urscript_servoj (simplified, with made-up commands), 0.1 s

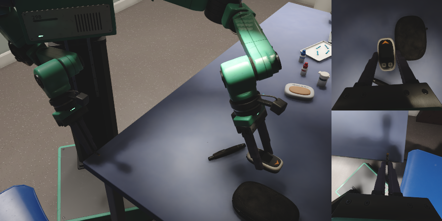R joints -27 -6 -40 127 -17 -81 169, 332 4 7, 36 29 -88, 63 -77 0, 5. L joints 54 67 -55 79 -124 71 52, 531 420 78, 34 29 -90, 65 -76 0, 45. Torso joints 705. Camera 1014 68 706, -74 17 -65, 22 97 -1
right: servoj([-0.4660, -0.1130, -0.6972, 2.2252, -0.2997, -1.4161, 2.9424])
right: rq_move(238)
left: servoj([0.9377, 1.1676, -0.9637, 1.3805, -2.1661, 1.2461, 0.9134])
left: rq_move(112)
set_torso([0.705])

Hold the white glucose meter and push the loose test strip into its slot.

right: servoj([-0.4645, -0.1138, -0.6965, 2.2227, -0.2992, -1.4170, 2.9425])
right: rq_move(240)
left: servoj([0.8923, 1.2378, -0.9659, 1.5007, -2.1038, 1.1909, 0.8351])
left: rq_move(130)
